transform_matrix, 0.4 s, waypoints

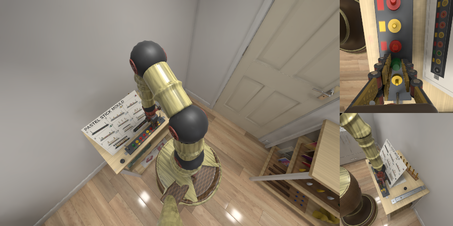R 403 -92 835, -1 0 -100, 100 1 -1, 21. Base. Camera 23 140 1755, 33 -38 -86, -75 -67 0
matrix: -0.010 1.000 -0.006 0.403 1.000 0.010 0.002 -0.092 0.002 -0.006 -1.000 0.835; gripper: 0.021
base: 0.000 0.000 0.000

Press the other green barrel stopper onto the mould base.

matrix: -0.009 1.000 -0.007 0.402 1.000 0.009 0.002 -0.091 0.002 -0.007 -1.000 0.836; gripper: 0.036
